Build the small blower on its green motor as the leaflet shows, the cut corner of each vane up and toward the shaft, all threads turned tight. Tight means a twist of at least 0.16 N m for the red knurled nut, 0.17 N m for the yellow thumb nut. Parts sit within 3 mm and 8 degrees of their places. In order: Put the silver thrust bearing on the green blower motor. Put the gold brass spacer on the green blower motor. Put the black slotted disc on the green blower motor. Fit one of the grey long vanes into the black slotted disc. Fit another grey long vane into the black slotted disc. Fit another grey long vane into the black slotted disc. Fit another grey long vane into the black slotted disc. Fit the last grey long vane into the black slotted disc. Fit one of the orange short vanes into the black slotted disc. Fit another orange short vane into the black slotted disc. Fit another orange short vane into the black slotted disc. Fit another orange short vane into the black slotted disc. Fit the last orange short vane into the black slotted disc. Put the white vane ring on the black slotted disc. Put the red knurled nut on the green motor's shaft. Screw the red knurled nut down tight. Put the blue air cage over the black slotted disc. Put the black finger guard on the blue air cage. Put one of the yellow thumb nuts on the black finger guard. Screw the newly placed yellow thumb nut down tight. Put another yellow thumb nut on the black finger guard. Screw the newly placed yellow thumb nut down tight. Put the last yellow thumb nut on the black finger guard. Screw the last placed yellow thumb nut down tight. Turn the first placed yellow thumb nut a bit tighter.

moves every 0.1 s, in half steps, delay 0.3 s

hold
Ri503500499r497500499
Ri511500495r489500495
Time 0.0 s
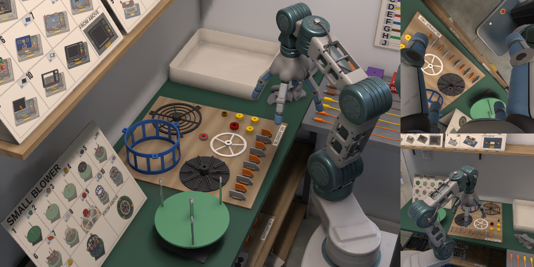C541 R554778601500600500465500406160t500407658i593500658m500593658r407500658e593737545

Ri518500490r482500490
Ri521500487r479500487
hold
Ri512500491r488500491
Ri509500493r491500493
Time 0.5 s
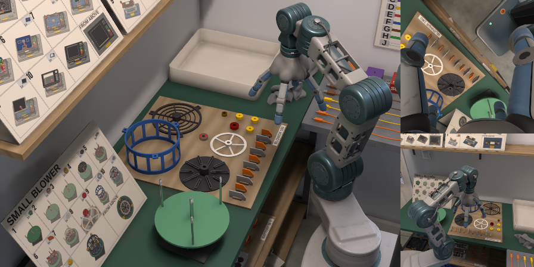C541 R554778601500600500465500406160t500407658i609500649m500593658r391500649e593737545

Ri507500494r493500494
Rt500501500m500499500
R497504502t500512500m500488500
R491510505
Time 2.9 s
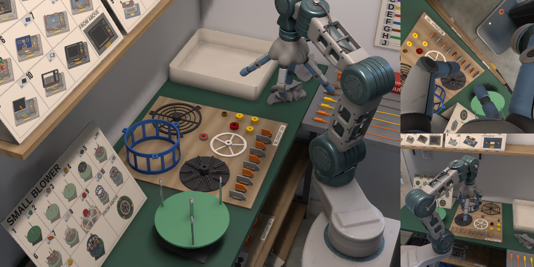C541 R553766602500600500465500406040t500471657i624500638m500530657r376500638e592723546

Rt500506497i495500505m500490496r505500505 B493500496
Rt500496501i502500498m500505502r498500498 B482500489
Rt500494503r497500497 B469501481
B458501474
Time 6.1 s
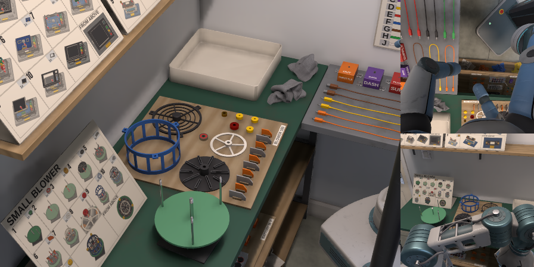C541 R654766621500600500411500455038t500472657i624500638m500528657r376500638e644723553

R495500503 B516500548
B519501557
B521501565
B523501570
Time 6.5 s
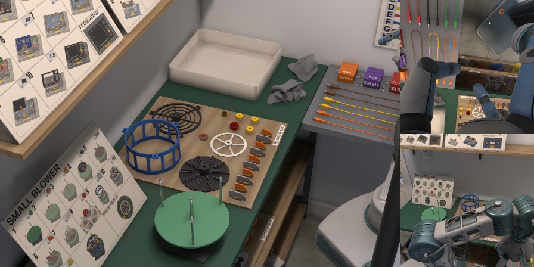C541 R639766627500600500416500445038t500472657i624500638m500528657r376500638e637723559

B525501573
B526502577
B526502578
B526502575
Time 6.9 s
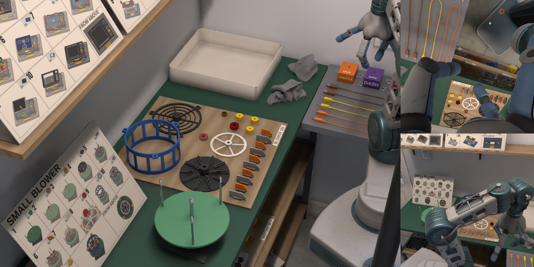C541 R611766635500600500430500429038t500472657i624500638m500528657r376500638e623723567

B525502571
B522501567
B520501559
B518501550
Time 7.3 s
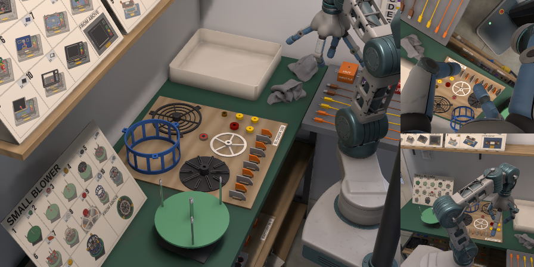C541 R574767636500600500450500413038t500472657i624500638m500528657r376500638e605723573

B514501541
B510501530
B506500518
R503500501
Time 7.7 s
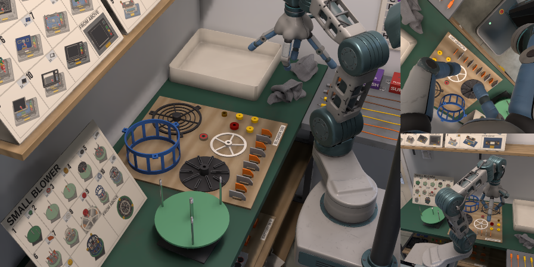C541 R554767633500600500462500407038t500472657i624500638m500528657r376500638e592723575

hold
hold
R500500500
hold
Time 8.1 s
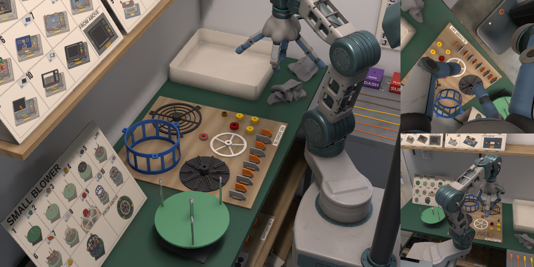C541 R551766631500600500465500406038t500472657i624500638m500528657r376500638e590723575

hold
R485514502
R466532505500498500500
R442556512500494500500
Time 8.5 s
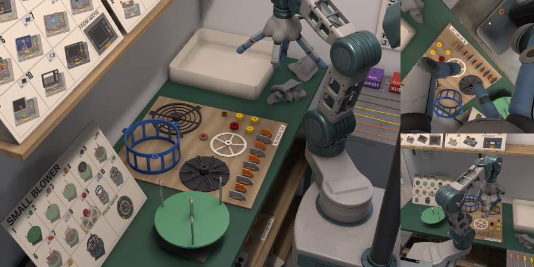C541 R551767631500600500465500406038t500472657i624500638m500528657r376500638e590723575

R424576515500490500500
R410590516500486500500
R406594516501484502500
R406596516501484502500
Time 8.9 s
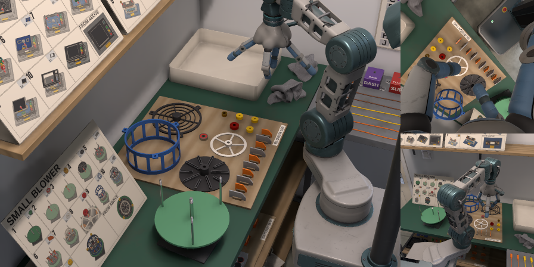C541 R540778634500600500469500405038t500472657i624500638m500528657r376500638e585722579

R406596516501484502500
R406594516501484502500
R406594516502486503500
R407596518504488503500
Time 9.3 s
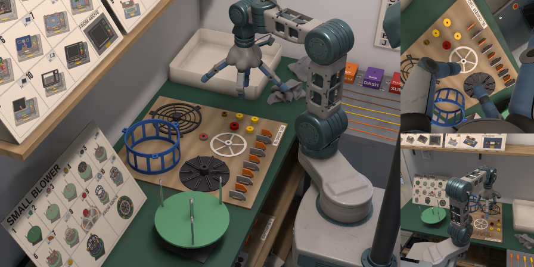C541 R520798637501600499480499402038t500472657i624500638m500528657r376500638e571722589

R410598516504488503500
R427604513
R450604510
R473584506501500502500
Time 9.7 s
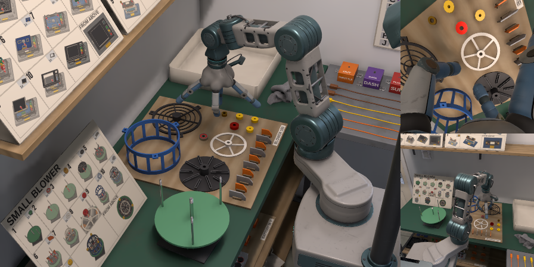C541 R500819641501600499490499401038t500472657i624500638m500528657r376500638e552727599

R490556503
R498528501
hold
hold
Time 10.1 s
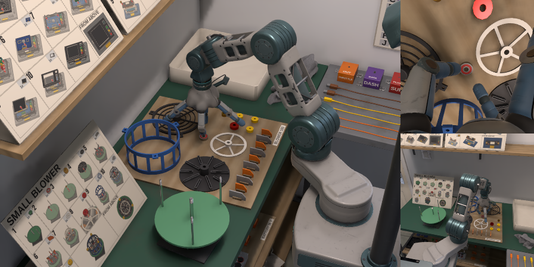C541 R493838642501600499491499400038t500472657i624500638m500528657r376500638e541734605

hold
R502510499
R502520499
R500524500
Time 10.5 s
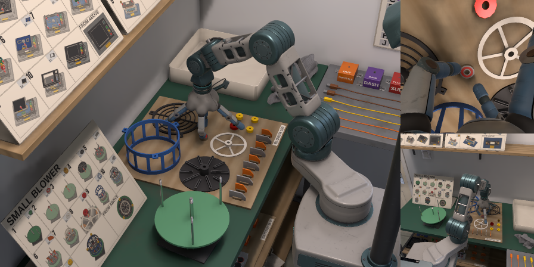C541 R493838642500600500491500400038t500472657i624500638m500528657r376500638e541734605

R498522501
R500512500
R500504500t500505500m500496500
hold
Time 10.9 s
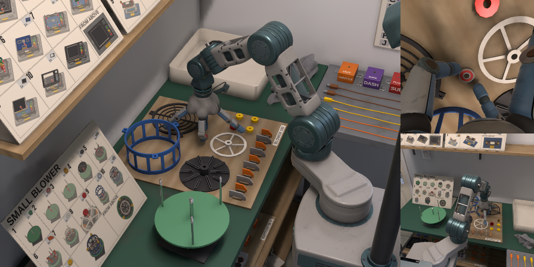C541 R493843642500600500491500400038t500472657i624500638m500528657r376500638e539735606

Rt500505500m500496500
Rt500505500m500496500
Rt500505500m500496500
Rt500505500m500496500
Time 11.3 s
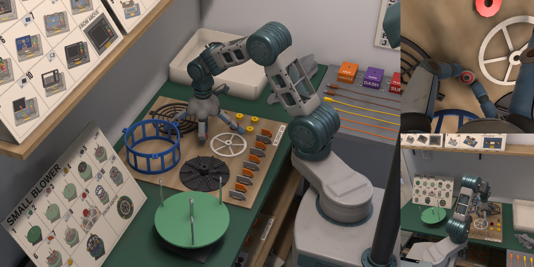C541 R493843642500600500491500400029t500477657i624500638m500525657r376500638e539735607

Rt500503500m500496500
Rt500502499m500497499
Rt500505497i498500502m500493496r502500502
Ri496500504m500493496r504500504
Rt500505498i494500505m500493497r505500505
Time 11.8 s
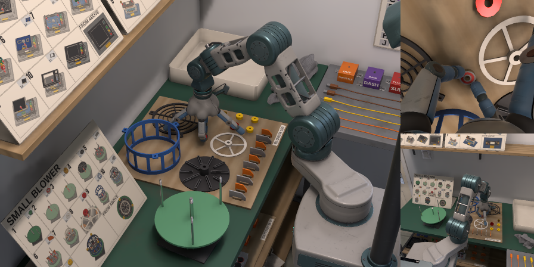C541 R493843642500600500491500400022t500481658i624500638m500522658r376500638e539735606

Rt500504499i494500505m500495498r507500505
Rt500503499i494500505m500494498r507500505
Rt500503498i493500505m500493497r507500505
Rt500504498i493500505m500492496r507500505
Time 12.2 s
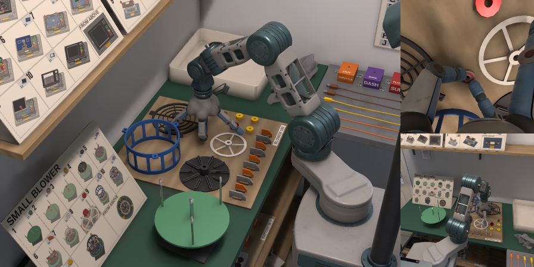C541 R493843642500600500491500400012t500486655i619500643m500517655r381500643e539735606

R500496500t500505498i494500504m500491496r507500505
R500488500i493500505r507500505
R500474500i493500505r507500504
R499456498t500503499m500495498r507500504
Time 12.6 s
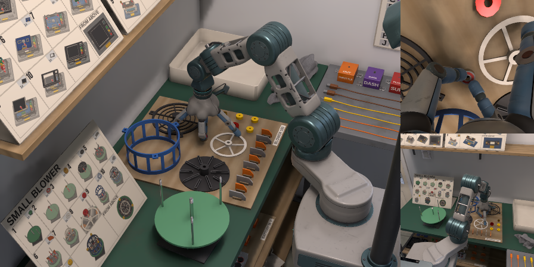C541 R493842642500600500491500400011t500486656i610500649m500516655r391500650e539735606

R500424491t500501500i501500499m500499500r504500502
R498396480500500500500i506500496
R497388458i508500495m500498499r499500499
R496396431t500502499i505500497m500497498
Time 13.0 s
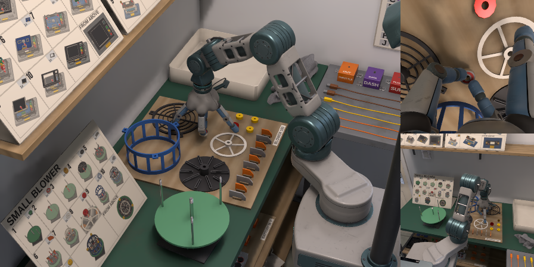C541 R493830641500600500491500400011t500486656i606500652m500516656r398500654e543732603

R493420405t500502498i501500499m500495497r501500501
R494446387t500503498i499500501m500494497r503500502
R492468376t500504498i498500501m500493497r504500502
R492482371t500505497i496500502m500491496
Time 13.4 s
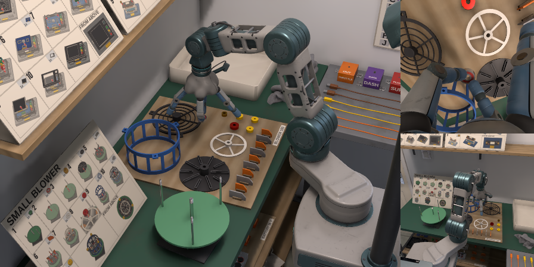C541 R492810625499600501491501400012t500486656i611500649m500516655r397500653e551725591

R493484369r503500501
R493480369i494500503
R492468371497502499500i493500504
R492458376i493500504
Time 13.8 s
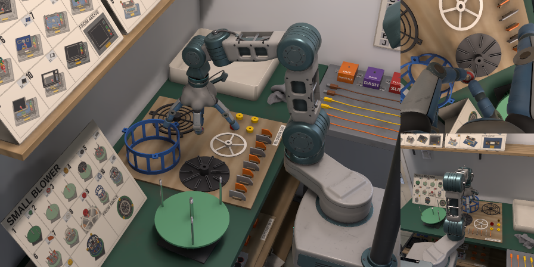C541 R490805598499600501491501400011t500486655i607500651m500516655r402500655e557722579

R493452378i494500503
R493450378
R492462376
R493478373500500500500
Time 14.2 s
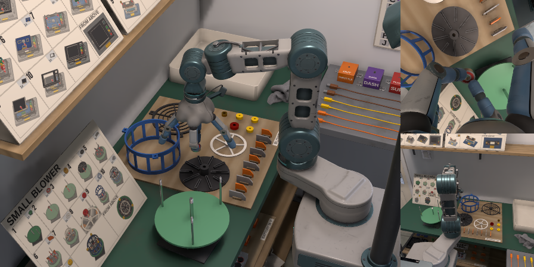C541 R489796571499600500490500401011t500486655i600500655m500516656r402500656e561722571

R492498376
R492512388
R494524423
R498528460
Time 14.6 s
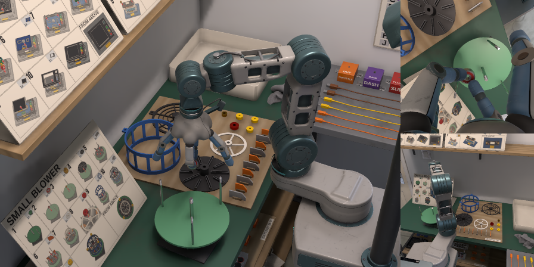C541 R487793545499600501489501401011t500486655i598500655m500516656r402500656e558722564

R501520486497500499500
hold
Rt500504499i499500500m500493497
Rt500501500m500498499
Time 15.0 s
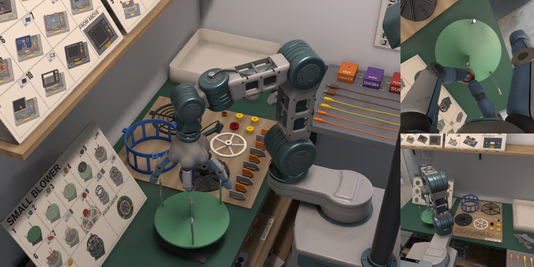C541 R487797537500600500489500401011t500486655i598500655m500516656r402500656e554722560

Ri503500499m500499499r497500499
R499512503498500501500i506500497r494500497
R500524504i507500497r494500497
R502530503497500499500i505500497r495500497
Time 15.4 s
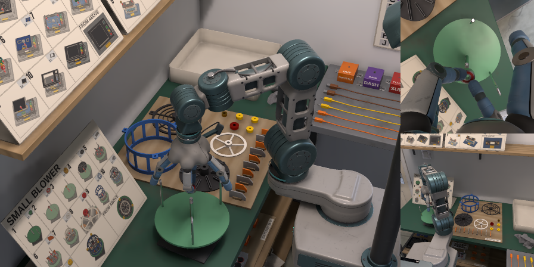C541 R486798537500600500489500401012t500486656i599500655m500516655r401500655e554722561

R502530499r496500498
R500522500i502500499
R500512500
R500508500
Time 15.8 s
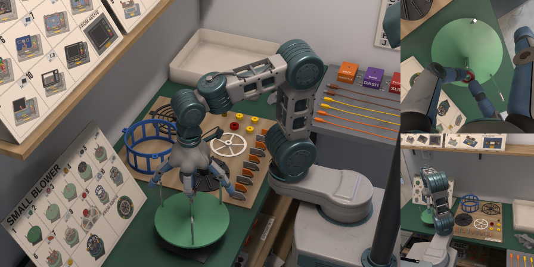C541 R487803537500600498489498401012t500486656i605500652m500516655r395500652e553722561

R500508500
R500508500
R501508502
hold
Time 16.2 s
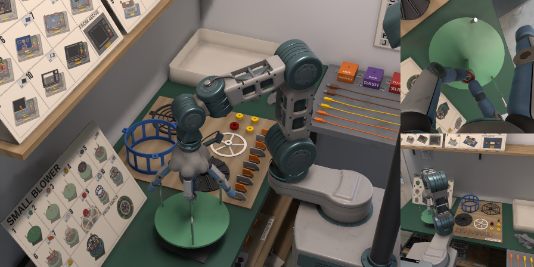C541 R487806537500600498489498401012t500486656i606500652m500516655r394500651e552722561

R500502500
hold
hold
R500512500
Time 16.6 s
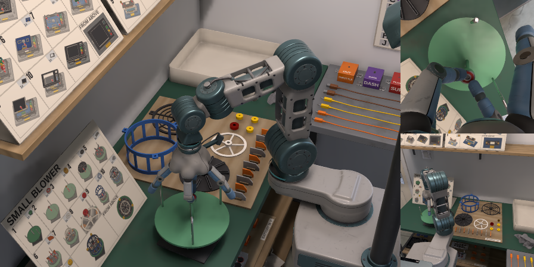C541 R487807537500600498489498401012t500486656i606500652m500516655r394500651e552722561

R500528500
R500546500
R501556502m500498499
R501558502
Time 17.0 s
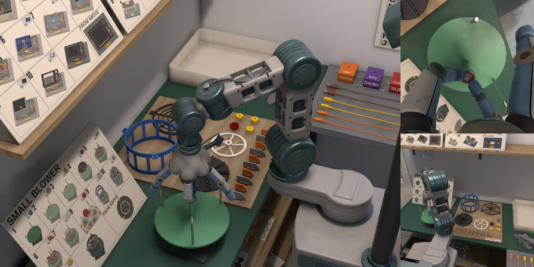C541 R487810537500600498489498401012t500486656i606500652m500516655r394500651e551722560

R501552502t500502499i498500501m500497499r502500501
R500532500t500503499i497500502m500496498r504500502
R500510500t500503499i496500502m500494498r505500503
Ri496500502r506500503
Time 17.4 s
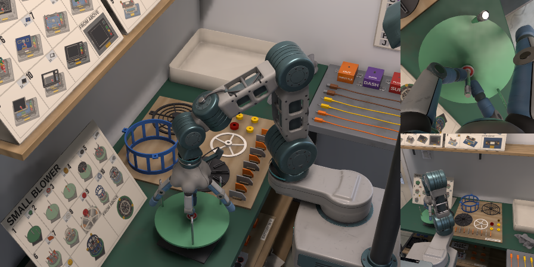C541 R487823537500600498489498401008t500487655i605500652m500515655r395500652e546722559

Rt500502499m500495498
Rt500501500i501500500m500498499r501500500
Rt500499500i502500499m500501500r497500498
Rt500497500i502500499m500503500r496500498
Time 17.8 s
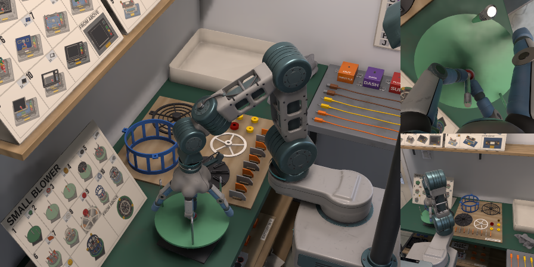C541 R487823537500600498489498401007t500488655i601500654m500514655r401500655e546722559

Rt500495500m500505500
Rt500489501i508500495m500511501r491500495
Rt500489502i514500491m500509502r487500492
Rt500492502i514500490m500507502r486500491
Rt500496501i512500491r488500491
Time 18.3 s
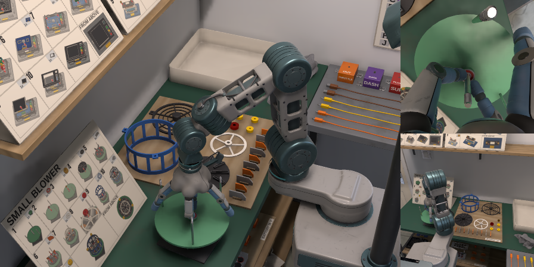C541 R487823537500600498489498401019t500482655i605500652m500519655r395500652e546722559

R500486500i508500494m500502501r491500493
R500468500t500498500i506500495r494500495
R501436502
R500404504t500502500m500499500r498500498
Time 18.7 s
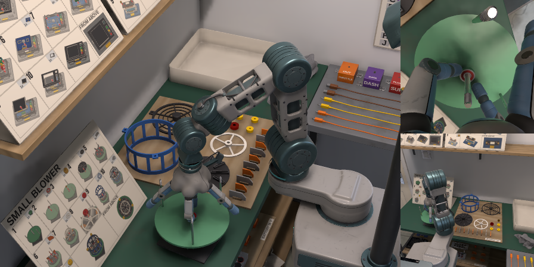C541 R487822537500600498489498401033t500474657i620500642m500526657r380500642e546722559

R503388517t500502499m500497499
R504386532502500499500t500501500m500499500
R509410552t500501500m500498500
R512444571t500504499i498500501m500493498r502500501
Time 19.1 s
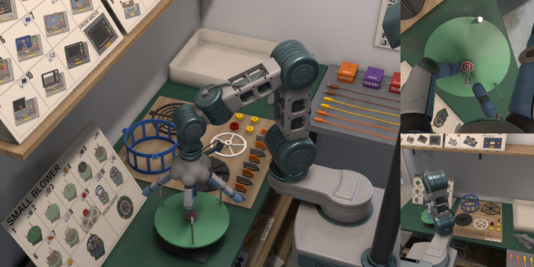C541 R487804539499600498489498401032t500474657i624500639m500526657r377500639e554722562

R515482592t500500501i500500499m500501500r500500499
R519512611502500499500t500502500i499500500m500496499r501500501
R522528621t500498501i502500499m500502501r498500499
R523534622502500499500t500503499i501500500m500496499r501500501
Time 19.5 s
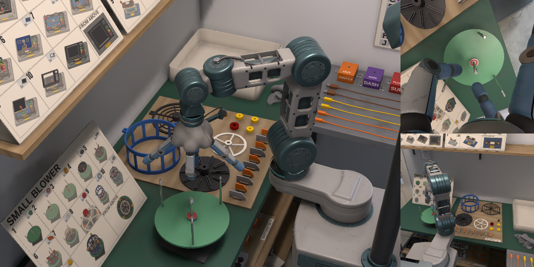C541 R489791550499600499489499401026t500477656i623500639m500522656r377500639e561722566

R523534622t500501500m500501501r499500499
R520532622t500504499i498500502m500496499r502500501
R521528623503498501500t500499501i499500501m500502501r501500500
R521524623t500499501i501500499r499500499
